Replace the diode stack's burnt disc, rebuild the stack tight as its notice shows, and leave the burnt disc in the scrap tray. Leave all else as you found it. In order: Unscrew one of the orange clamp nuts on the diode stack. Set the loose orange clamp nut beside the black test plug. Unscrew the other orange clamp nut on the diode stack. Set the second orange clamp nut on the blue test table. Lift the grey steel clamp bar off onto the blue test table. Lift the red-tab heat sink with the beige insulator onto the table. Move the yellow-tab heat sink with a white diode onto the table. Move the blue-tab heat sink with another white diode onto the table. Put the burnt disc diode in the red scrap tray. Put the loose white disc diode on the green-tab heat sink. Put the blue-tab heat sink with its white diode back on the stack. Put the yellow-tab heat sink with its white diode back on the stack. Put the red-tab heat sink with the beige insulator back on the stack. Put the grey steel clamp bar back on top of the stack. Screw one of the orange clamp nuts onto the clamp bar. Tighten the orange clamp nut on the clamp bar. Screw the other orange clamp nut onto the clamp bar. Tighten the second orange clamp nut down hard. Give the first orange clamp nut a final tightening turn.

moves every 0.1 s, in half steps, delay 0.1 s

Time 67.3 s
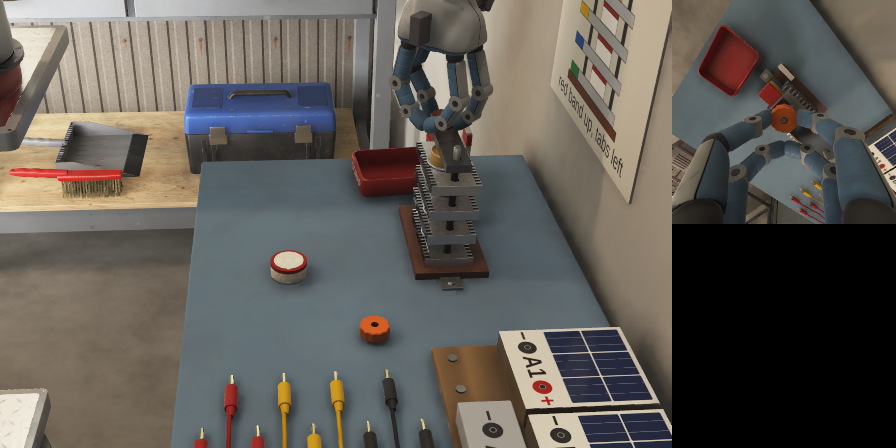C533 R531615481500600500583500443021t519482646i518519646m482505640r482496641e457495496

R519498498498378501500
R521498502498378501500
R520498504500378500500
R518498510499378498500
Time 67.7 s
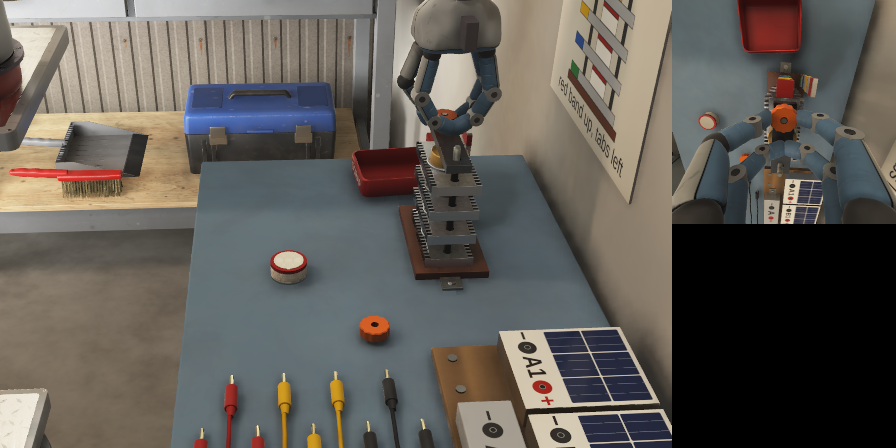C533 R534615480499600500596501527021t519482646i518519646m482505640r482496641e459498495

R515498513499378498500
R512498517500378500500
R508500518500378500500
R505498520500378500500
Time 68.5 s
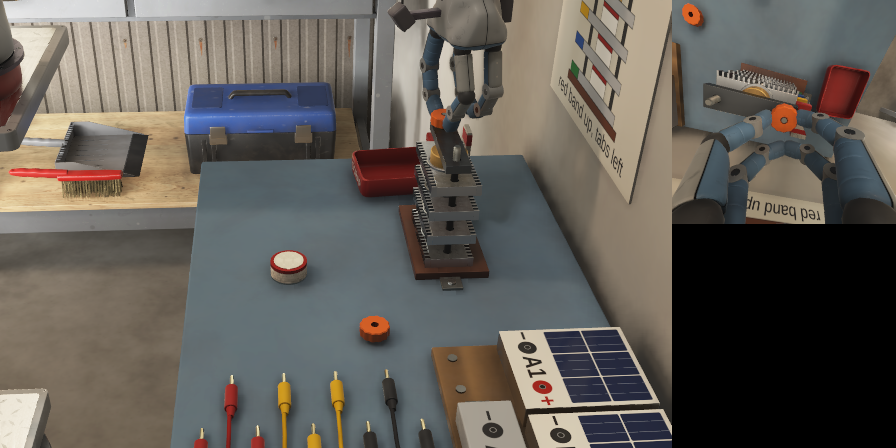C533 R537615486500600500456500590021t519482646i518519646m482505640r482496641e460498498

R486498513497386499500i501448461
R491498509497426499500i501448461
R495498504500470500500i501448461
Ri501448461
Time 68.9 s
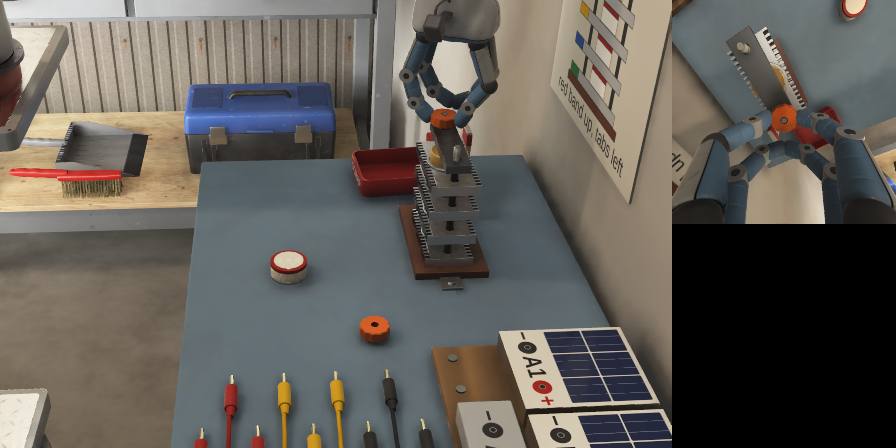C533 R535615488500600500407501536021t519482646i518519646m482505640r482496641e459497500

Ri501448461
Rt499531484i501457474m500472482r500527481
R501500502t500511496i501483494m500490495r500510495
Rt500499500i500500501m500499500r500501500
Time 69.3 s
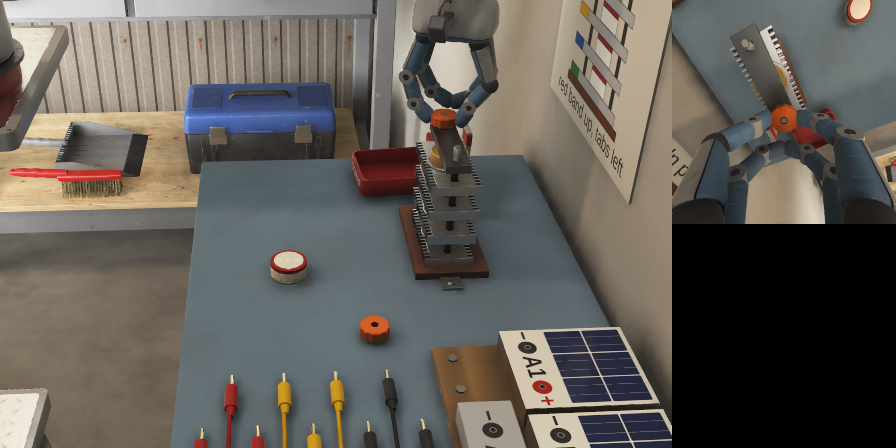C533 R535615488500600500406500533022t519481646i518519646m482505641r482496641e459497499

R501502502i500501500m500500499r500499500
R501502502500504500500m500500499
R500502500500510500500t500500499i500500499m500500499r500500499
R502500499500524500500t500498500i500502500m500502500r500499500
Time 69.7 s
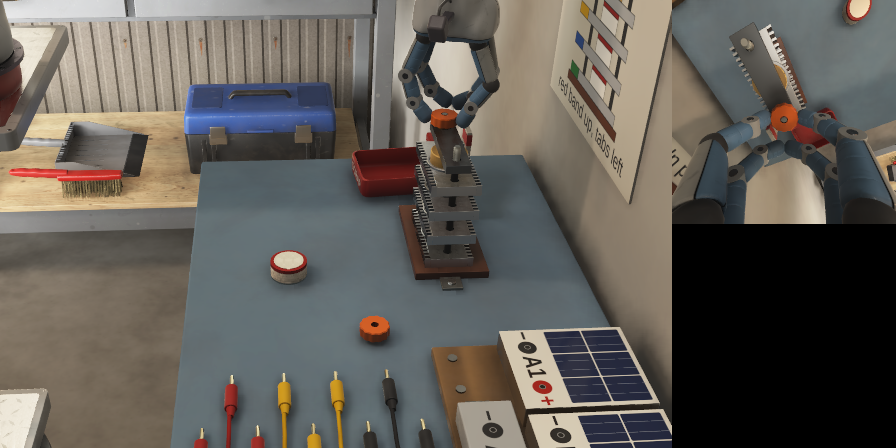C533 R535615488500600500406500535027t519479646i518522647m482507641r482493642e459497500

R508500494500562500500t500494500i500505500m500510503r500491502
R513500490500600500500t499494500m500513504r500486504
R511502486502620499500i500503500m500513504r500485504
R509500485502624499500t500499500i500500499m500509503r500489503
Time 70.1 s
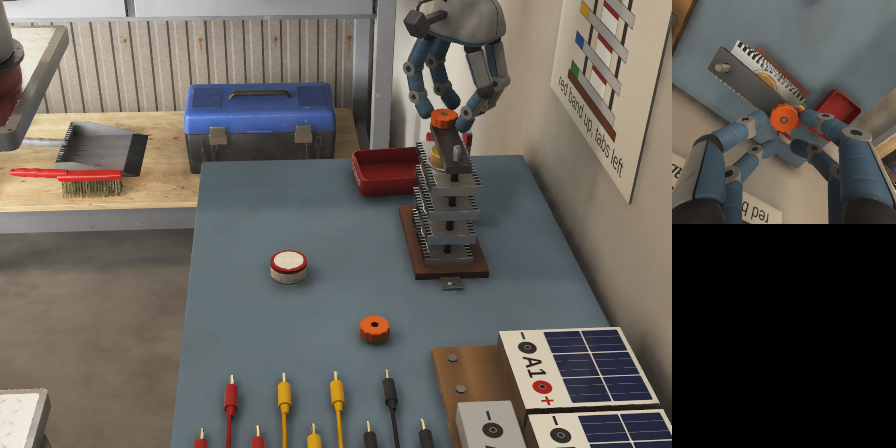C533 R537615487500600500435500576037t519473646i518526647m482517644r482484644e460498499

R505500482503626501500t500502501i500499500m500506502
R502500481501626502500t500502500m500504501r500497501
R497500479500624500500
R494500481500624500500r500499500
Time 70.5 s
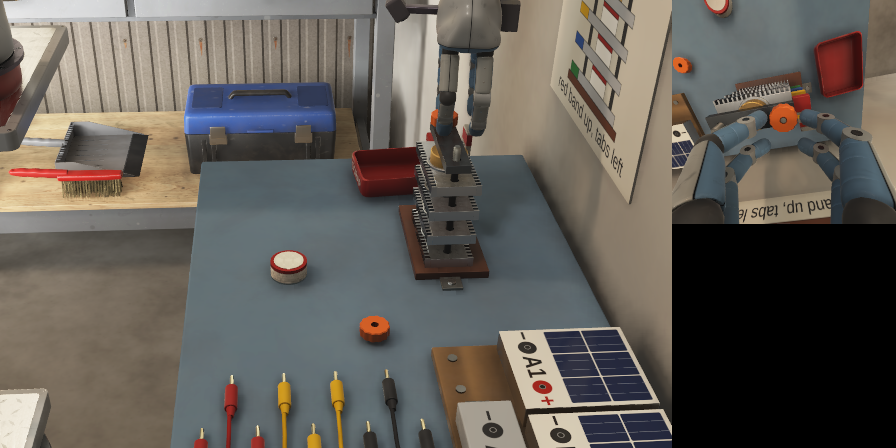C533 R537615483500600500520500598035t518474647i518526647m482524646r482476646e460499497

R489500485502624499500r500499500
R488500488502624499500
R482500490500624500500
R481500493500624500500
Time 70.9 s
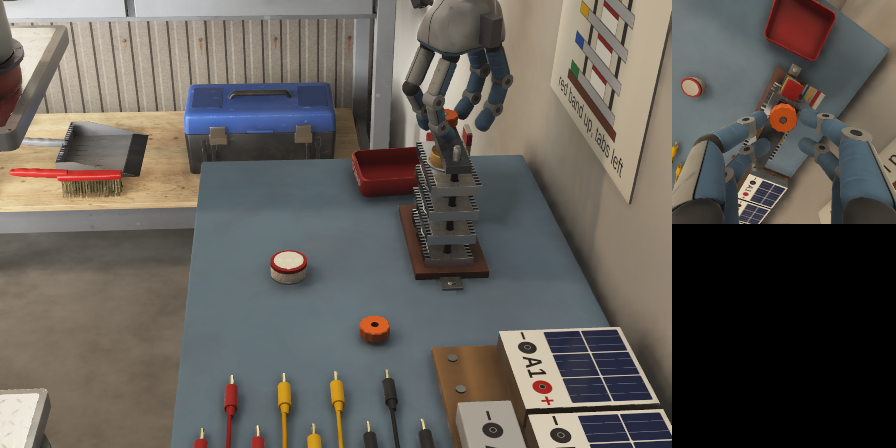C533 R535615480500600500589500546035t518474646i518525647m482525646r482475646e459498496

R482500499500624500500
R481500502502626499500
R484500507502626499500
R484500509502624499500
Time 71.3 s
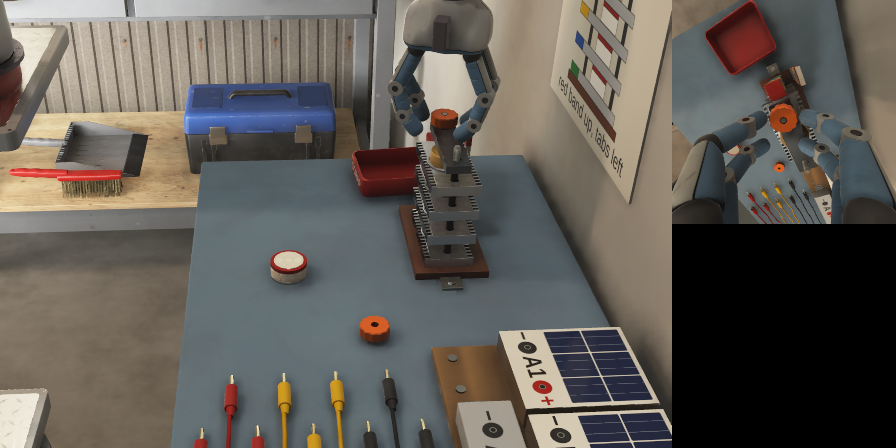C533 R531615480500600500591500459035t518474646i518525647m482525646r482475646e457496495

R487500515501624502500
R490500516501624502500
R495500518500624500500
R499500518502624499500
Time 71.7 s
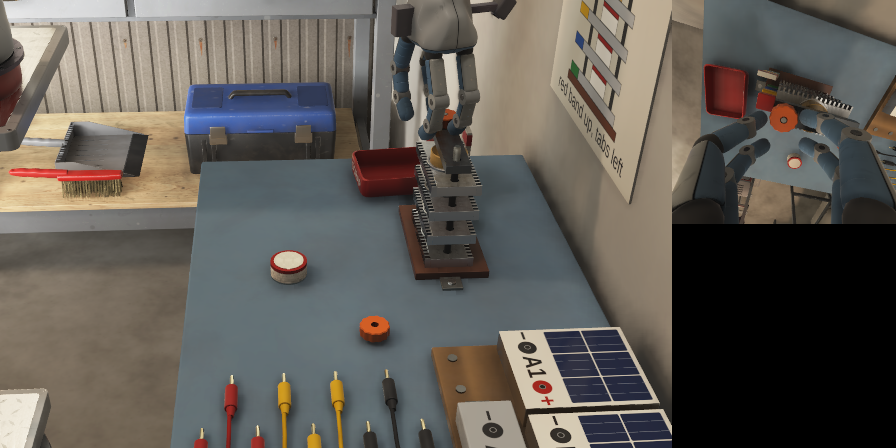C533 R529615483500600500526500403035t518474646i518525647m482525646r482475646e456494497

R503500521502624499500
R506500519500624500500
R509500516500624500500
R514500511502626499500
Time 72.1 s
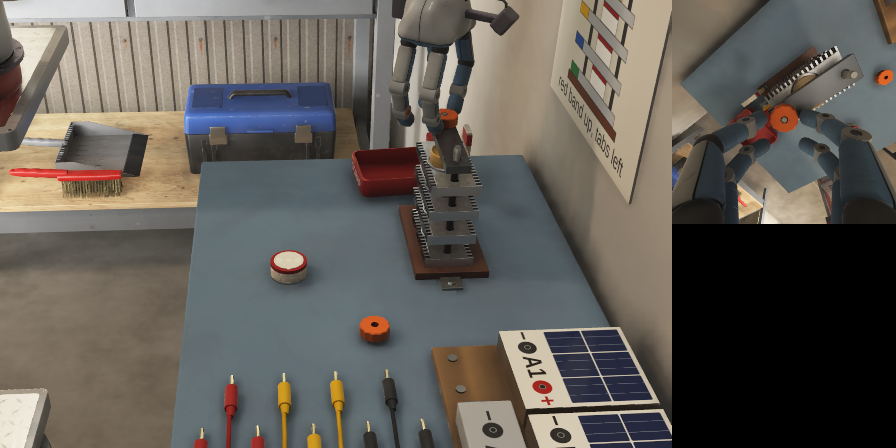C533 R530615487500600500441500419035t518474646i518525647m482525646r482475646e456494499

R518500510502626499500
R517500508500616500500
R511500504500574500500
R504500500500530500500
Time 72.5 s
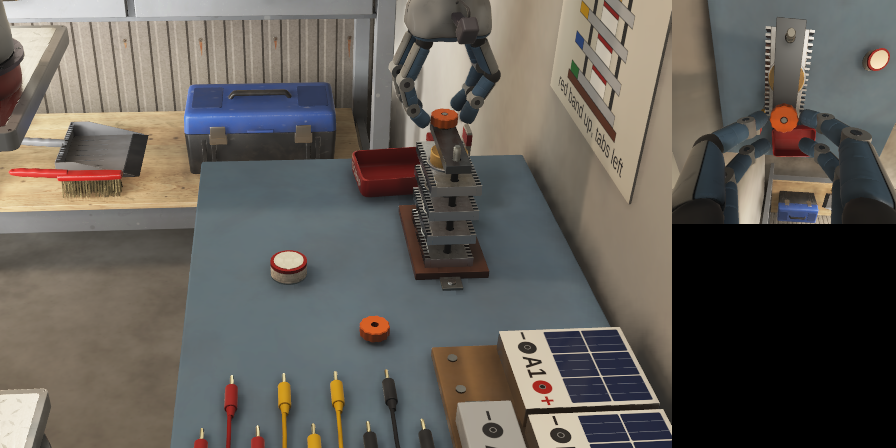C533 R533615489500600500400500490035t518474646i518525647m482525646r482475646e457495500

hold
hold
R498500501t500501500i500498500m500499500r500501500
Rt500504500i500495500m500495500r500505500
R498500501500498500500i500495500
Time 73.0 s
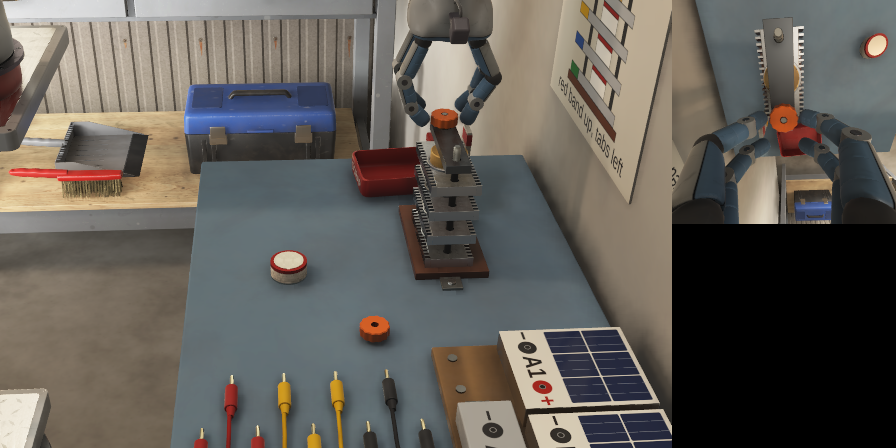C533 R533615489500600500400500496034t518475646i518525647m482525646r482475646e458496500

R499500498500496500500t500504500i500495500m500495500r500505500
R497500499500486500500t501500500i500498500m500499500r500501500
R495500498500468500500t500506498i500490496m500491497r500509497
R489500496500432500500t500513495i500480492m500483493r500517493
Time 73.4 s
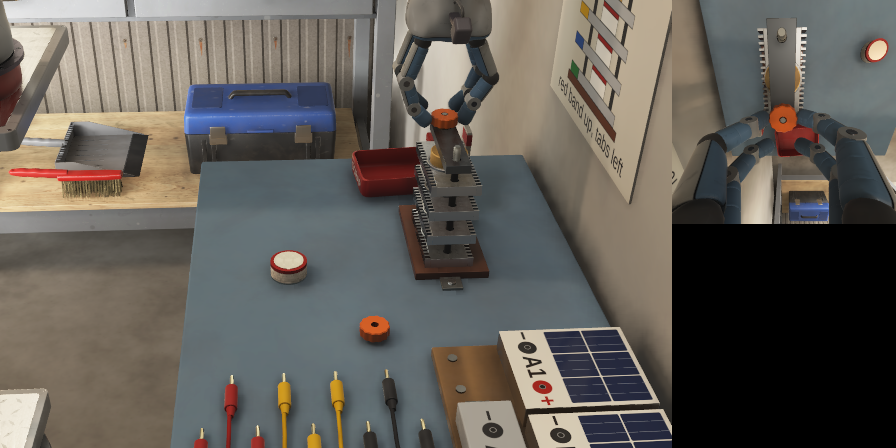C533 R532615489500600500401500489028t519477647i518522647m482520646r482480646e457495500

R486500493500398500500t500518493i500475489m500478490r500522490
R485500491500380500500t500514495i500480492m500488495r500512495
R488500488498376501500t500515494i500478491m500493497r500507497
R491498484498376501500t499516494i500477490m500493497r500507497
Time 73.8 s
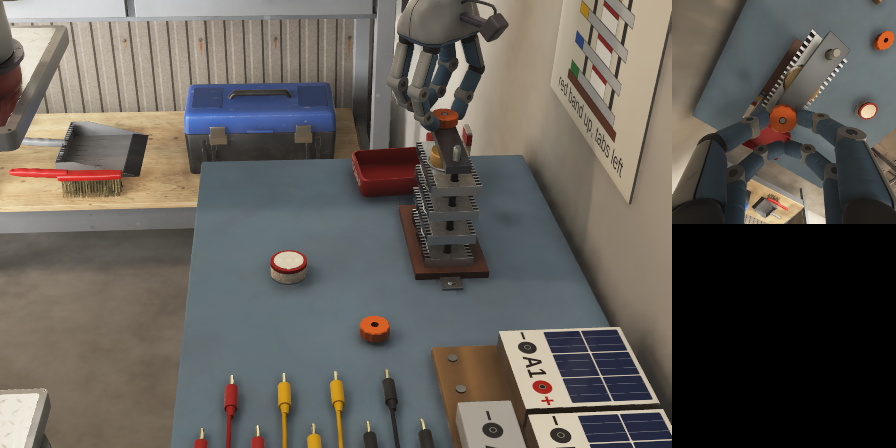C533 R530616487500600500433500426025t519479646i518520646m482506641r482494641e456494499

R493498484500376500500
R496500482500376500500t500510497i500484494m500499500r500501500
R501500482500376500500t500512496i500481493m500497499r500503499
R505498482498376501500t500514495i500479492m500495498r500505498
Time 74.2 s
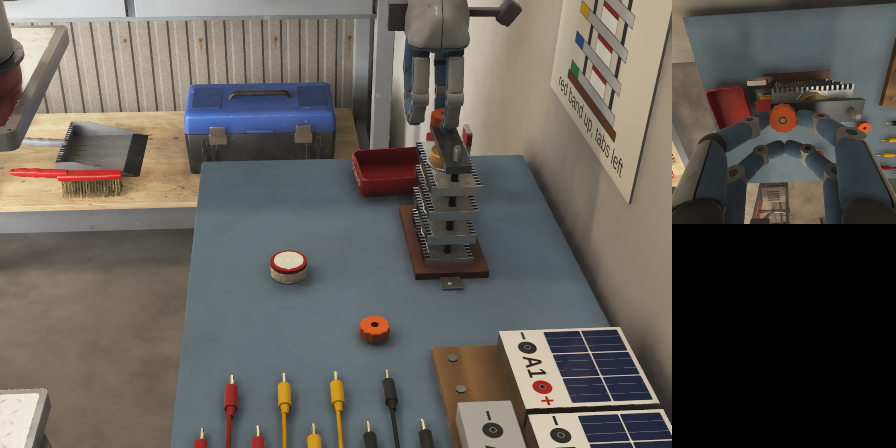C533 R529615483500600500515500401025t519479646i518520646m482506641r482494641e455494497

R509500485500376500500t500516494i500476490m500492496r500508496
R512500488500376500500
R513498490500376500500
R516498493499376498500
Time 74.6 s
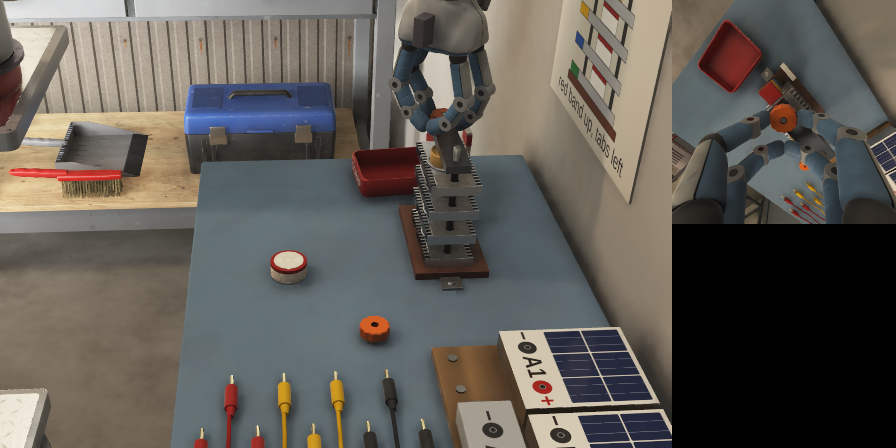C533 R531615480500600500586500450024t519480646i518520646m482506641r482494641e457495496

R516500497499376498500
R516500501498376501500
R518498505498376501500
R515500509500376500500
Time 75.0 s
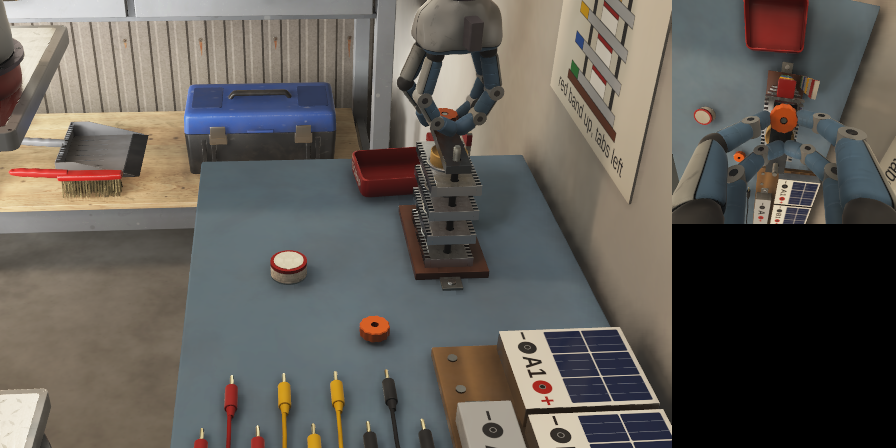C533 R535615480500600500594500535024t519480646i518521646m482506641r482494641e458497495

R512500512500376500500
R509500516500376500500
R506500517498376501500
R502498519499376498500
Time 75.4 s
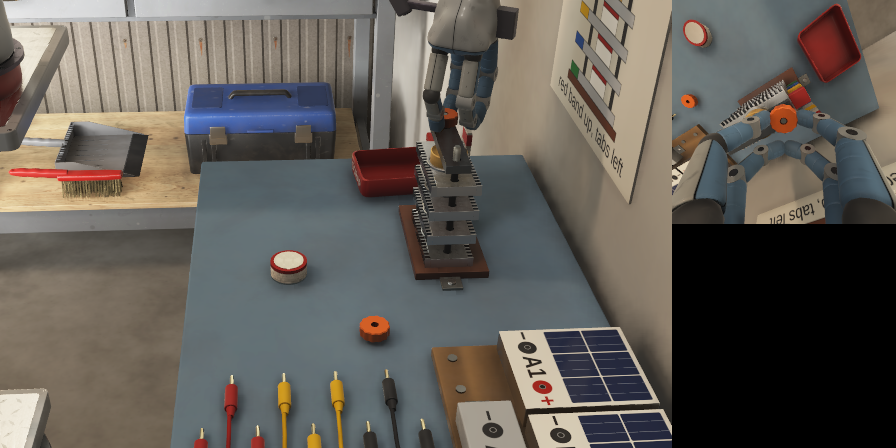C533 R537615483500600500532500595024t519480646i518521646m482506641r482494641e460499496

R499498518499374498500
R495500518500376500500
R492500517498376501500
R487500515498376501500t500513495i501478491m500495498r500505498
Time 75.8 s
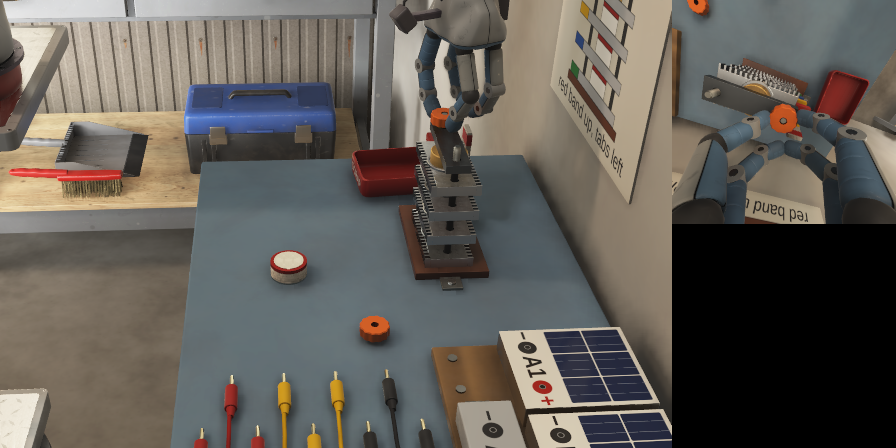C533 R537615486500600500447500585024t519480646i518520646m482506641r482494641e460498498

R485498511500384500500t500514495i501475490m500493497r500507497
R490498507500426500500i501476490
R496500502500470500500t499515494i501476490
Rt499513495i501480492m500496498r500504498
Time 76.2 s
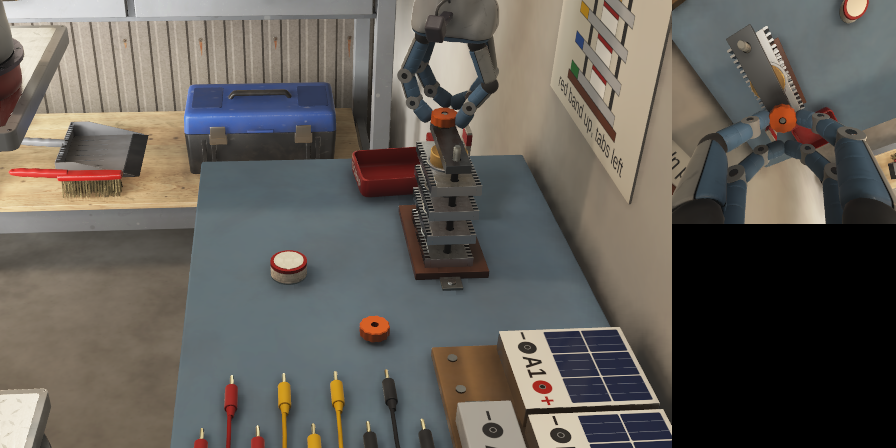C533 R534615488500600500406500534024t519479646i518520646m482506641r482494641e459497499

Rt500508497i501488496m500503501r500497501
Rt500506498i501490497m500501501r500499501
Rt500502499i500496499m500499500r500501500
R500500500500502500500t500501500i500499500m500499499r500501499
R502500499500510500500t500499500i500500499
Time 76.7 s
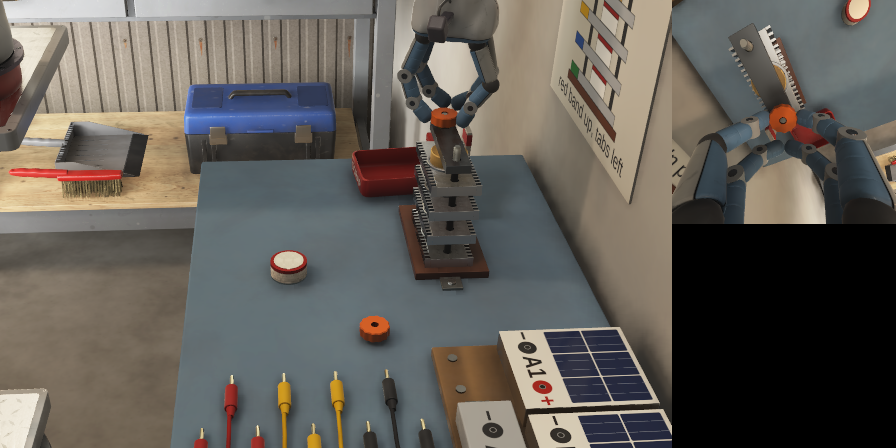C533 R534615488500600500406500533026t518478646i518521646m482508642r482493642e459497499

R504500498500524500500i500500499m500500499r500500499
R508502494500562500500t500499500i500501500m500501500r500499500
R511500491500600500500t500497500i500502500m500503500r500497500
R511500486500620500500i500503500m500503500r500496500
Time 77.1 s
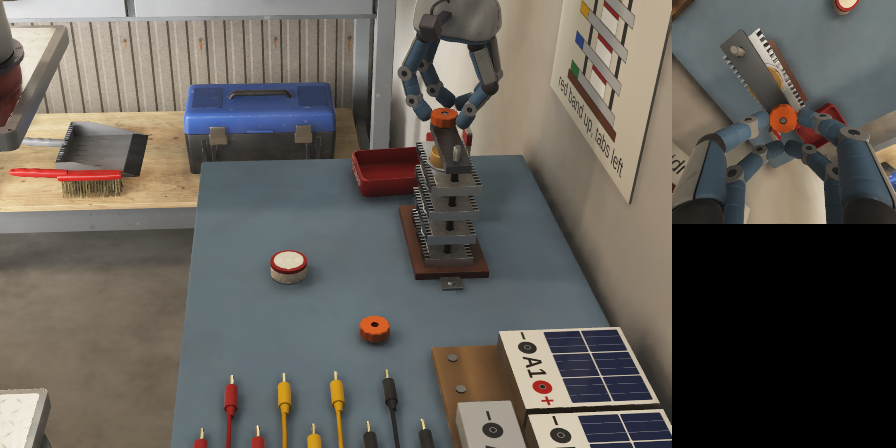C533 R535615488500600500415500553029t518477646i518522646m482508641r482492641e459497499

R510500484500624500500m500508502r500492502
R505502482502624499500i500502500m500512504r500488504
R501500482502624499500m500512504r500488504
R498500481500624500500m500509503r500491503
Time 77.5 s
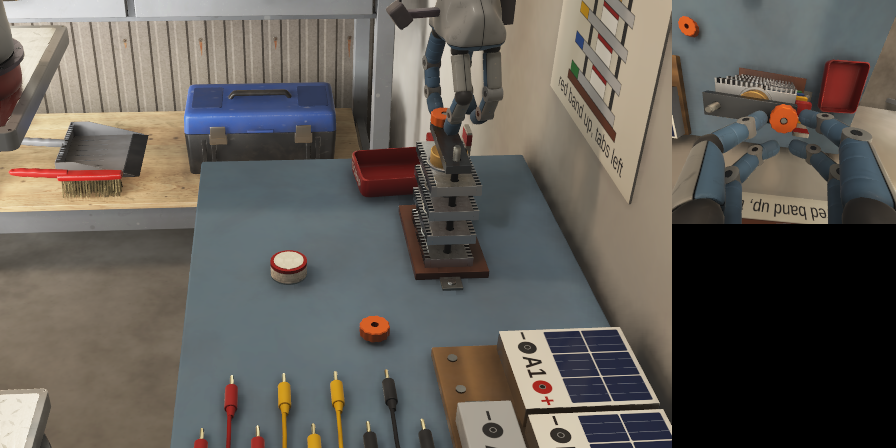C533 R537615485500600500486500599034t518474646i518525646m482515643r482485643e460499498

R494500483500624500500m500506502r500494502
R491500484500624500500
R485498487502624499500
R482502490502624499500
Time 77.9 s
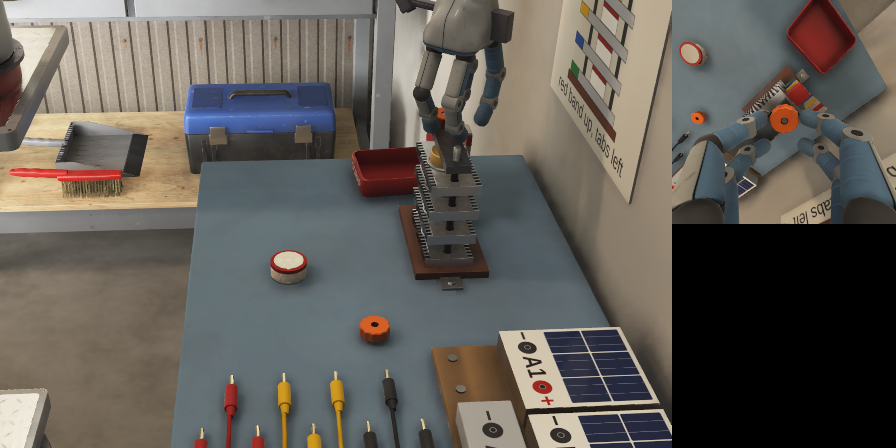C533 R536615481500600500568500573034t518474646i518525646m482524646r482476646e460498496

R481500493500626500500m500501500
R482500499501626502500
R481500502502624499500
R483500506502624499500
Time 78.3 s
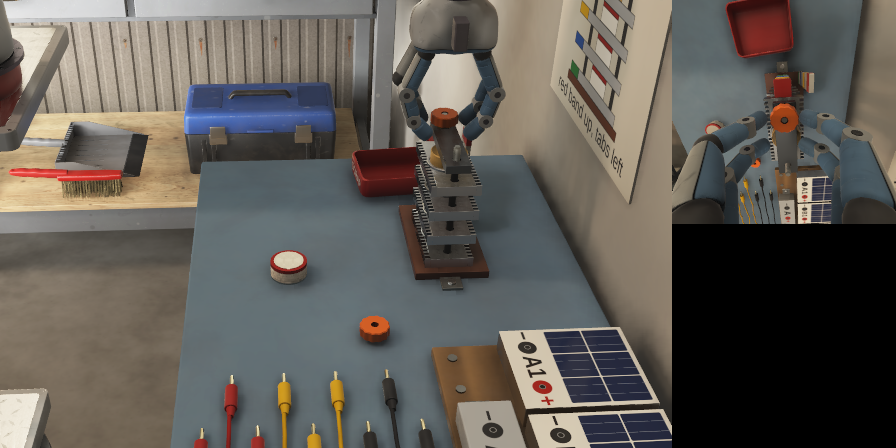C533 R532615480500600500600500492034t518474646i518525646m482525647r482475647e458496495

R484500509500624500500
R489500514501624502500
R490498518500624500500
R495500518502624499500
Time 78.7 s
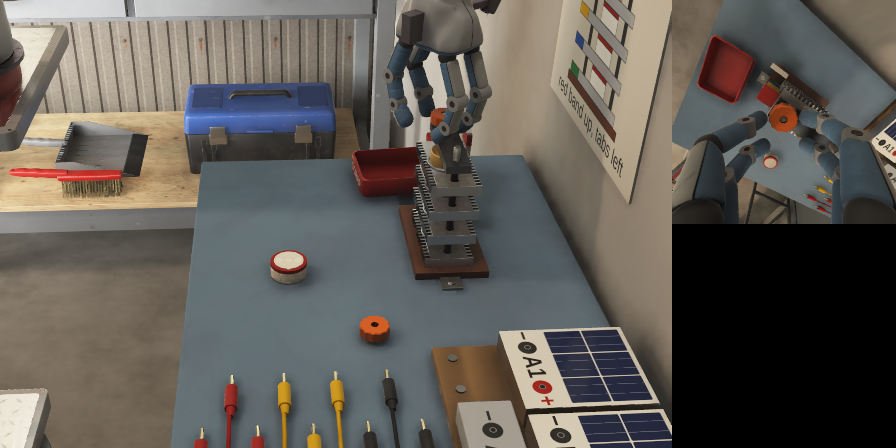C533 R529615482500600500556500417034t518474646i518525646m482525647r482475647e456494496

R498500521502624499500
R502502519500626500500
R506500519500626500500
R511500515502624499500
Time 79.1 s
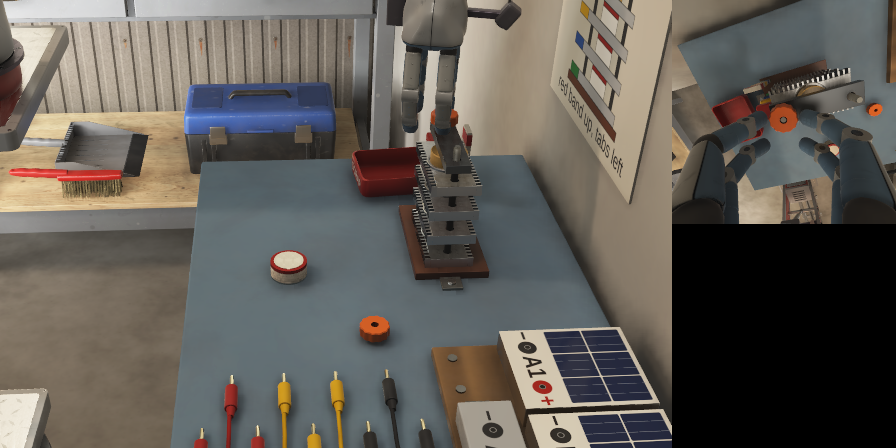C533 R529615485500600500471500404034t518474646i518525646m482525647r482475647e455494498

R512500512502624499500
R516500510501624502500
R517500508501616502500
R512500503500576500500
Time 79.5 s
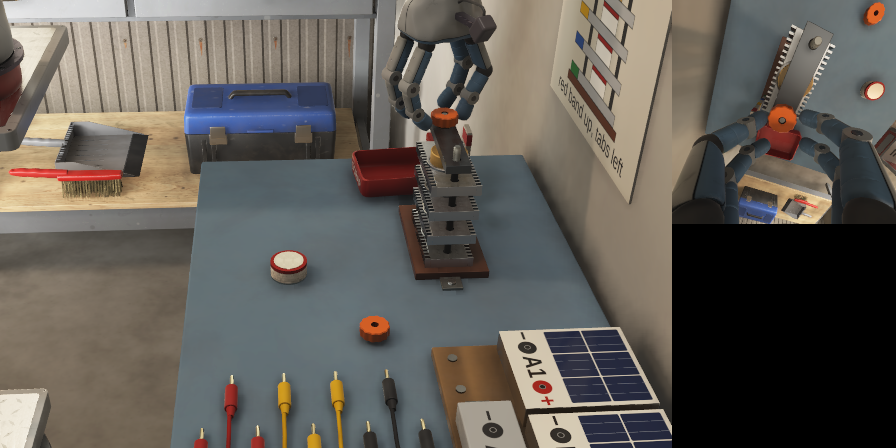C533 R531615488500600500407500463034t518474646i518525646m482525647r482475647e457495499

hold
hold
hold
Rt500502500i500498500m500497500r500503500
Rt500504500i500496500m500495500r500505500
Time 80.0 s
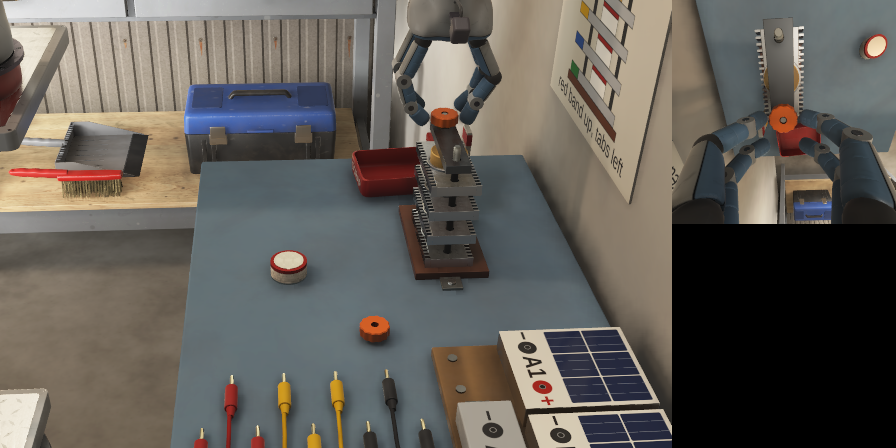C533 R533615489500600500400500495034t518474646i518525646m482525647r482475647e458496500

hold
R500500500500496500500t500504500i500496500m500495500r500505500
R497500499500486500500t500504500i500496500m500496500
R495500498500468500500t500499500i500499500
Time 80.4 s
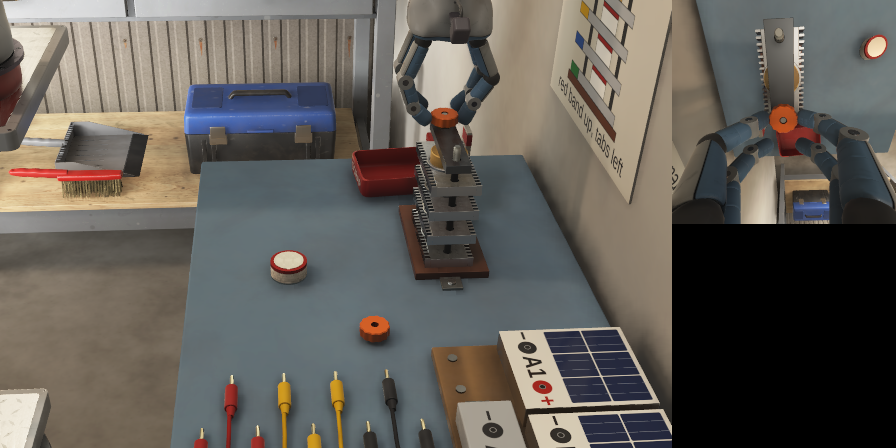C533 R533615489500600500400500494027t518478646i518522646m482521647r482480647e458496500

R489500496500432500500t500505498i500492497m500492497r500508497
R484500494500398500500t500512495i500483493m500484493r500517493
R485500491500382500500t500517493i500476490m500478489r500522489
R488498488500378500500i500478491m500484493r500516493
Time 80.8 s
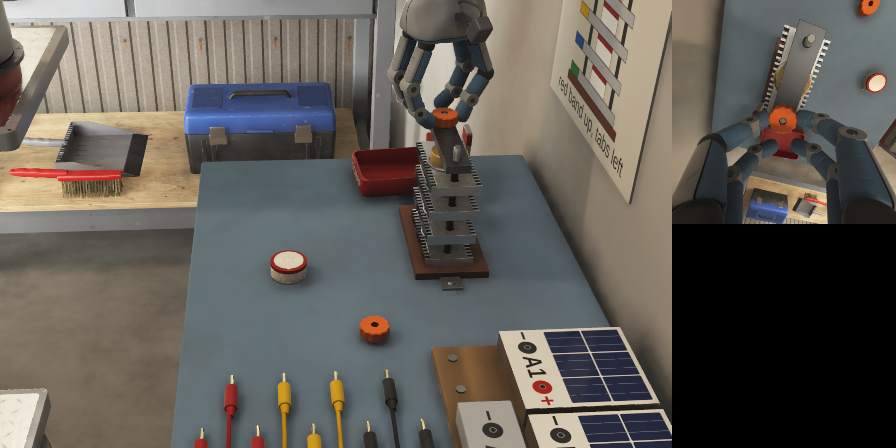C533 R531615488500600500413500451024t518479646i518520646m482512644r482488644e457495499

R491498484500376500500t500517494i500477491
R493498484499376498500
R496498482497376499500
R501498482498376501500r500511495
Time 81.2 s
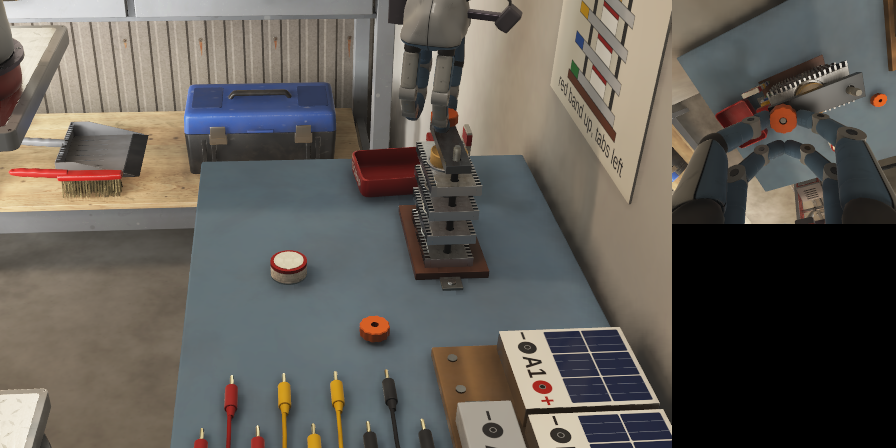C533 R529615485500600501482501402023t519480646i518519646m482506642r482494642e455494498

R505500482498376501500
R508500483500376500500
R511498486500376500500
R515498489500376500500t500515495i500477491m500491496r500509496
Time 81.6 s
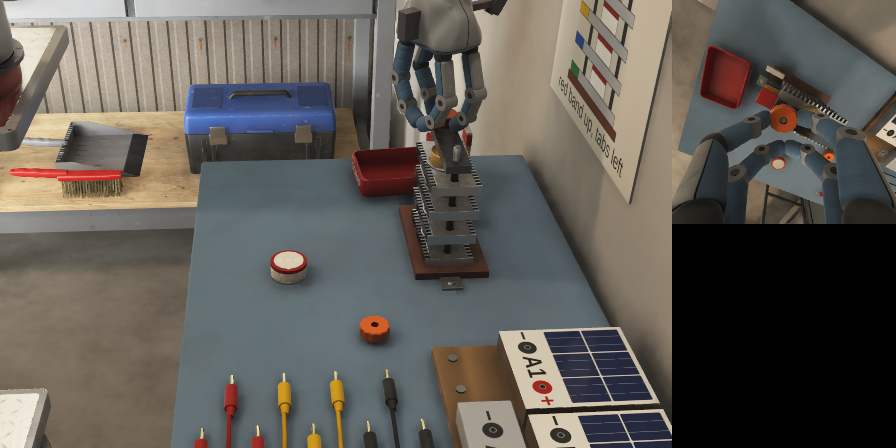C533 R530615481500600500565500424023t519481646i518520646m482506642r482495642e456495496

R516498493500376500500
R518500496500376500500t500514494i500478491m500492496r500508496
R518500501499376498500t500513495i500480492m500493497r500507497
R518500505499376498500t499511496i500482493m500495498r500505498
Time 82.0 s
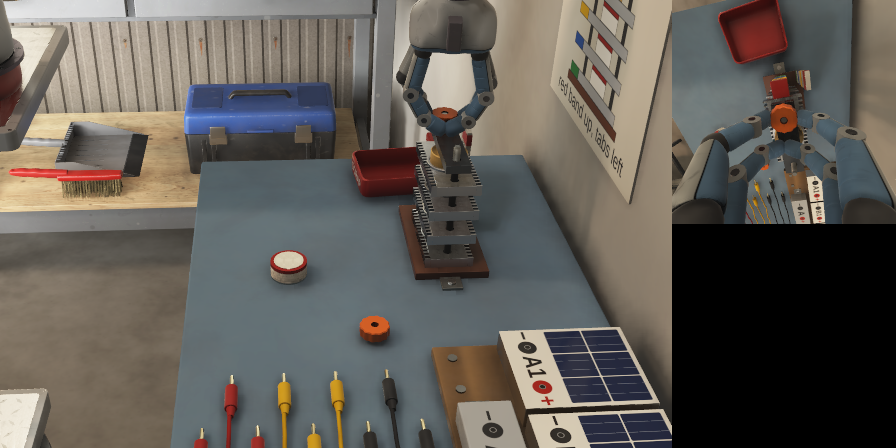C533 R533615480500600500600500503023t519481646i518520646m482506642r482495642e458497495

R515498509497376499500m500496498r500504498
R514500511498376501500t500510497i501483494m500496499
R509500516498376501500m500497499r500503499
R507500516500376500500t500509497i501484495
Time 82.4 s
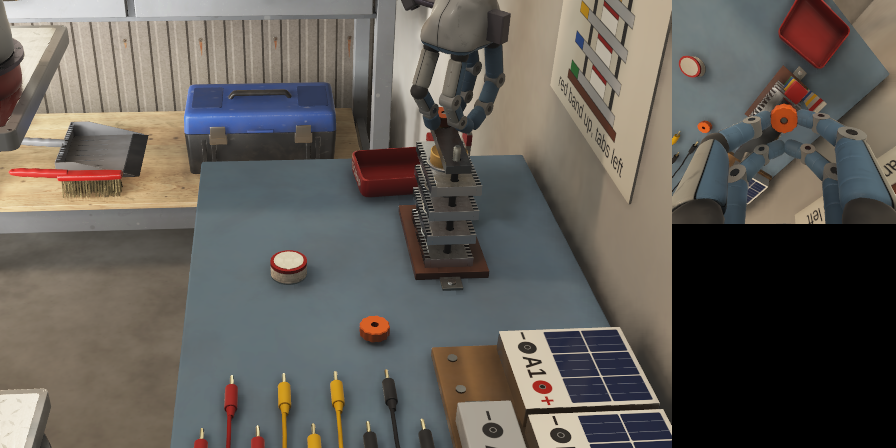C533 R536615481500600500561500579023t518481646i518520646m482507642r482494642e460499496

R502500519500376500500i501485495m500497499r500502499
R498500519500376500500t500508497i501486495m500499499r500501499
R495500518500376500500i501487496m500499500
R491500515500376500500t500507497i501487496m500499500r500501500
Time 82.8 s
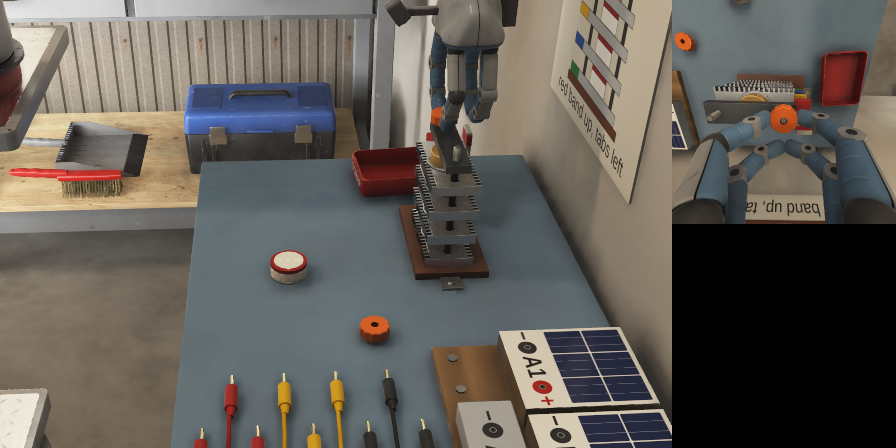C533 R537615485500600500477500597024t518480646i518520646m482507643r482494643e460499498

R487500515499376498500t500508497i501486495
R485500511499384498500t500509497i501485495m500497499r500502499
R490500507498426501500t500510496i501484494m500496498r500504498
R496500502498470501500t500511496i501484494
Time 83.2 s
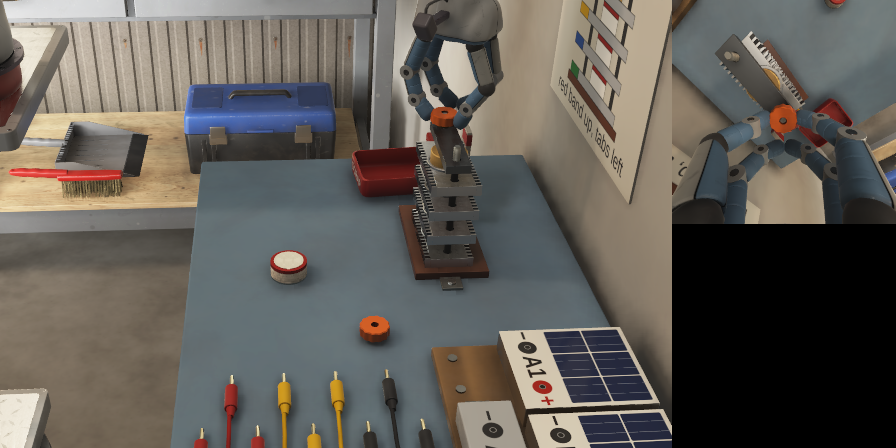C533 R535615488500600500411500545024t519480646i518520646m482507643r482493643e459497499

Ri501484494m500496498r500504498
Rt500512496i501483494m500495498r500505498
Rt500509497i501487496m500496498r500504498
Rt500503499i500495499m500499500r500501500
R500500500500502500500t500499500i500501500m500501500r500499500
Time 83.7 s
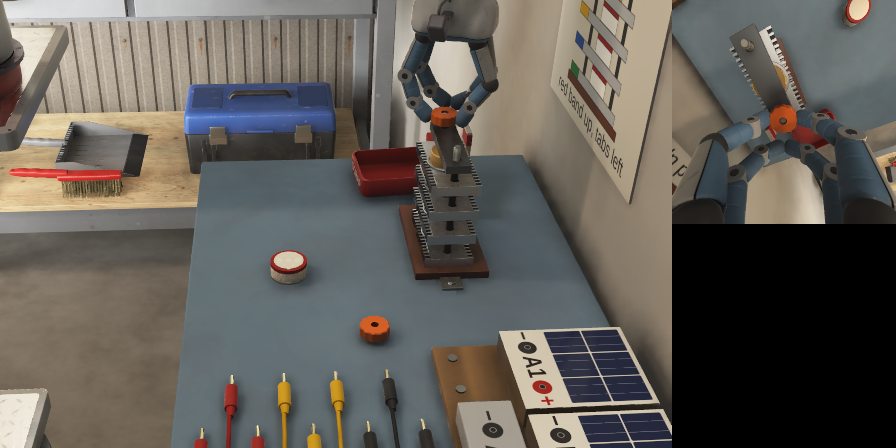C533 R534615488500600500406500533024t519480646i518520646m482506642r482494642e459497500

R502500499500510500500
R504500498502524499500t500499500i500501500m500501500r500499500
R508502494502562499500t500499500m500501500r500499500
R511500491500600500500t500497500i500503500m500503500r500497500
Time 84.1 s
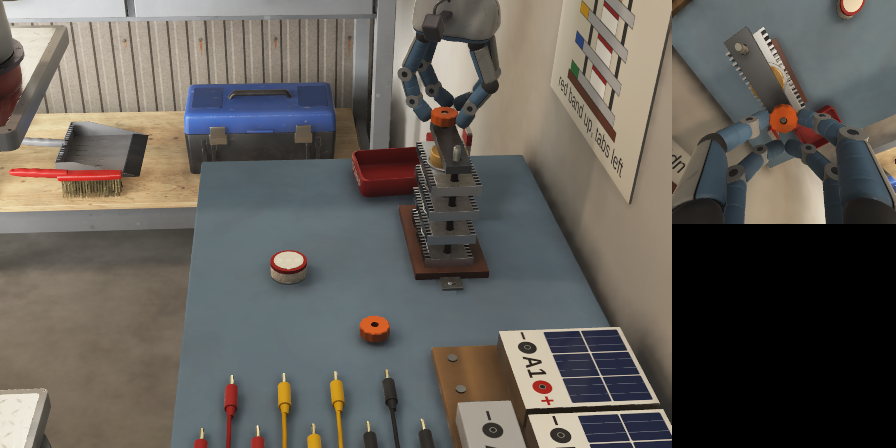C533 R535615488500600500411500545028t519478646i518522646m482508643r482492643e459497499

R512500488501620502500t500495500i500506500m500509502r500490502
R510500484502624499500i500506500m500514503r500486503
R507502481500624500500t500498500i500503500m500513503r500487503
R501500482500624500500t500501500i500499500m500509502r500491502
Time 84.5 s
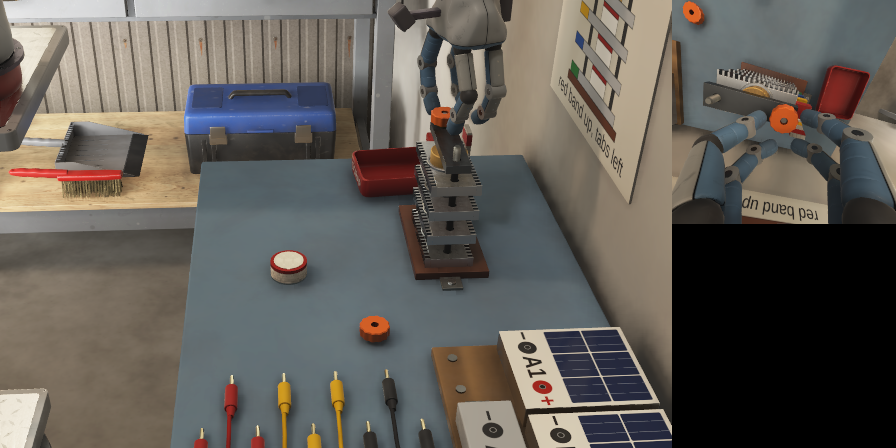C533 R537615485500600500475500597038t519473646i518527647m482518645r482482645e460498498

R498500481500626500500m500505501r500495501
R494500481502626499500r500497501
R491500484502624499500m500502500
R485500487502624499500
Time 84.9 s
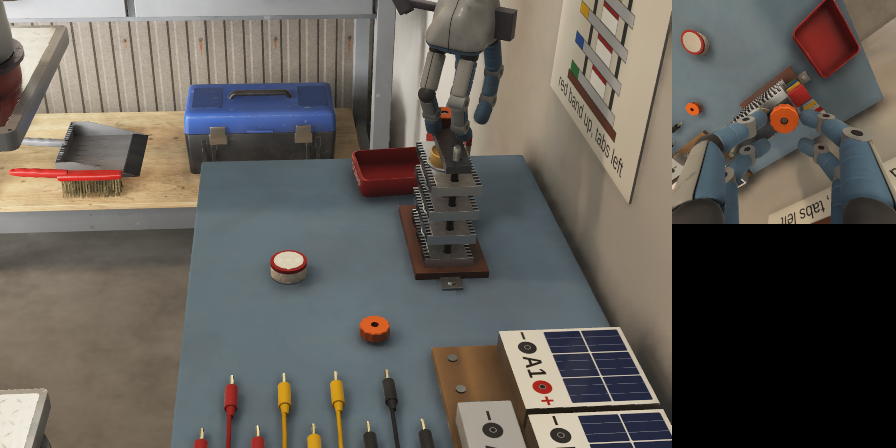C533 R536615481500600500560500580035t519474646i518525646m482524646r482475646e460499496

R482500490500624500500
R481500493501624502500
R482498499503624501500
R481500502502624499500
